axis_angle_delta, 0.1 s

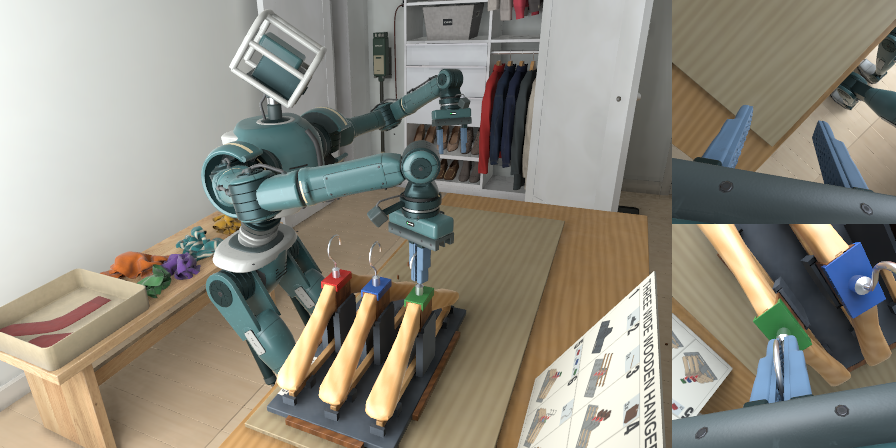R 555 -363 216, 0 0 -100, -91 42 0, 3. L 402 386 233, 13 -22 -97, -87 -50 0, 58. Base. Camera 820 -1149 678, -44 81 -40, 89 46 -6

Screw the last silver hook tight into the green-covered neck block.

right position: 0.0 0.0 0.0; rotation: 0.00 0.00 -1.00 23.0; gripper: 4.3
left position: 0.0 0.0 0.0
